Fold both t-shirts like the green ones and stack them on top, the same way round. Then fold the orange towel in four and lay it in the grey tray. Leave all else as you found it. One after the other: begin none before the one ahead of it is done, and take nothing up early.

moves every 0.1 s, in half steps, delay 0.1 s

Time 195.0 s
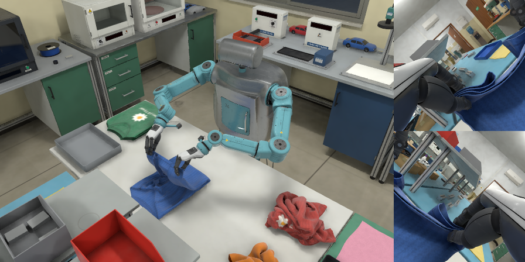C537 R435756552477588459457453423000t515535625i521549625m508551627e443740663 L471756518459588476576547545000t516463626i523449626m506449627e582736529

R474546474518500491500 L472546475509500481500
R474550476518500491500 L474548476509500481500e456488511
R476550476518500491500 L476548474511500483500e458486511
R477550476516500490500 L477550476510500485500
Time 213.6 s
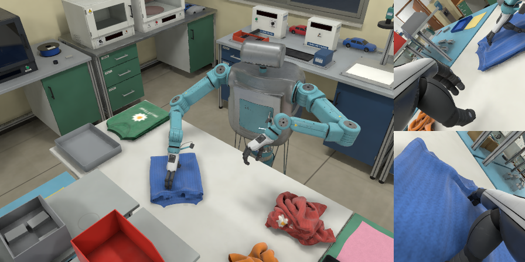C537 R462800553500600499475499403096t515463605i521630607m504630608e468749649 L555750529487599494589514543040t515481624i521426625m504426625e655719533

R511508520504470499500
R509510520502470498500
R509510520503472496500
R509510520504474499500
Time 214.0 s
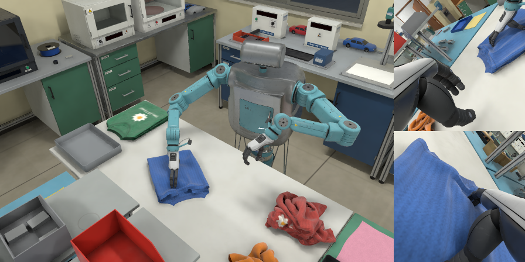C537 R464800557500600499496499400096t515464606i521630607m504630608e466748653 L555750529487599494589514543040t515481624i521426625m504426625e655719533

R509510520504474499500
R509510518504474499500
R507510517504476499500
R508510515504478499500
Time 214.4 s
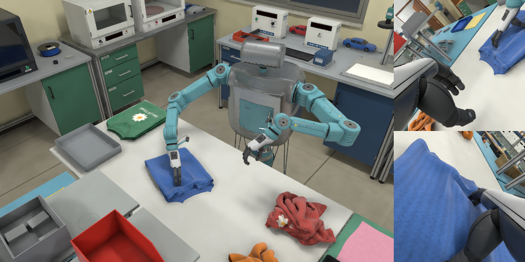C537 R466800560500600499513499401096t515464606i521630607m504630608e465748655 L555750529487599494589514543040t515481624i521426625m504426625e655719533

R508510515502480498500t499500500
R506510515502482498500
R504510513504488501500m502496502
R501510506504494501500t499500500
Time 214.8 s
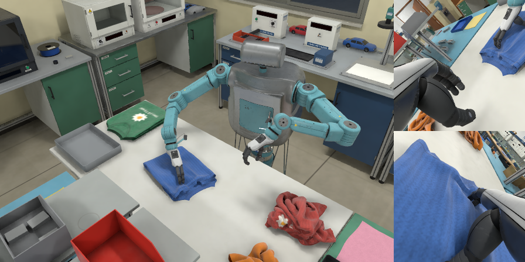C537 R467800562501600499526499403096t515463605i521630607m504630608e465747656 L555750529487599494589514543040t515481624i521426625m504426625e655719533

hold
Rm502496503
Rt500500501
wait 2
R501510504
R503510507504494499500t499500500
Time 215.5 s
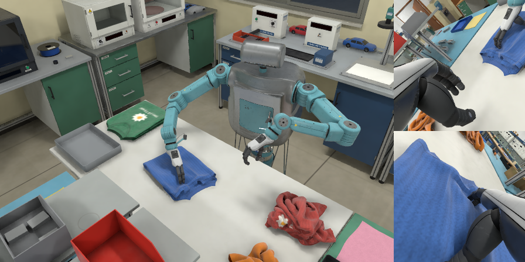C537 R467800562501600499526499404096t515463606i521630607m504630608e465747656 L555750529487599494589514543040t515481624i521426625m504426625e655719533

R504510511504486499500m502497503
R508508515504480501500
R507508517504478501500
R507510517504478501500t500501499
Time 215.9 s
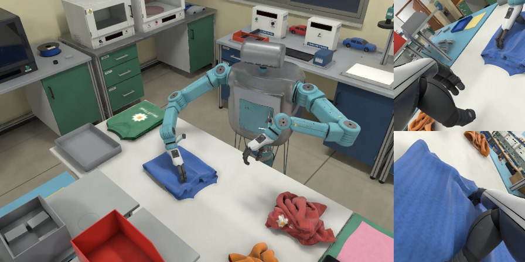C537 R468800564501600499535499407096t515463606i521630607m504631608e465747656 L555750529487599494589514543040t515481624i521426625m504426625e655719533

R509510518502476500500
R509510518504474499500m501495502
R509510520504474499500
R511508520504472501500
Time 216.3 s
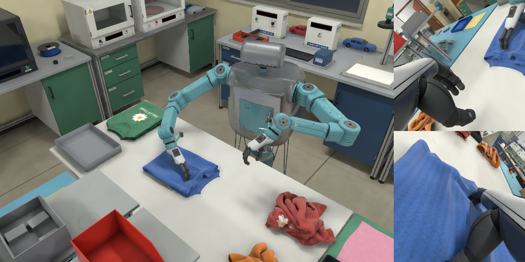C537 R470800567501600499550499414096t515464606i521630607m504630608e465747656 L555750529487599494589514543040t515481624i521426625m504426625e655719533

R511510520504472501500t500499499
R511510520504470501500
R511510522504470501500t501499498m502497502
R511508522504468501500
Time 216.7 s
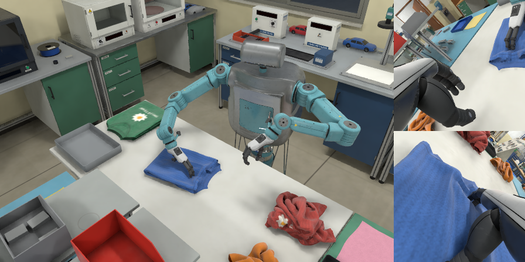C537 R472800570501600500566499425096t514463605i521630607m504630608e465747656 L555750529487599494589514543040t515481624i521426625m504426625e655719533

R511508522504468501500t501499498
R511508522504468501500t501498498
R511508522504468501500
R511510522502466500500m502497502
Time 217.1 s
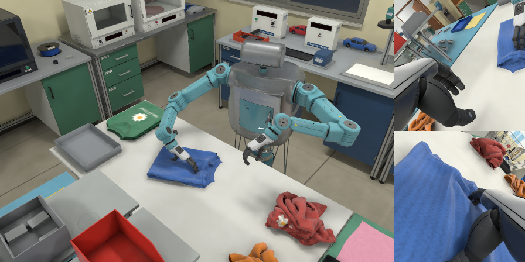C537 R474800574501600500581499441096t514463605i521630607m504630608e465747655 L555750529488599494589514543040t515481624i521426625m504426625e655719533

R511508522502466500500
R510508524504466501500
R512508524504466503500
R513508522502468502500
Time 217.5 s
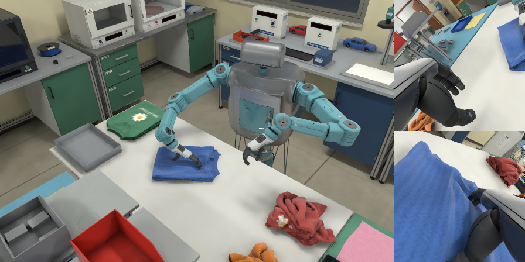C537 R476800578502600500592499462096t515463605i521630607m504630608e465747653 L555750529488599494589514543040t515481624i521426625m504426625e655719533

R511508522502468500500m502498502
R511508522504468501500t501499499
R511508522504468503500
R511508520502468502500
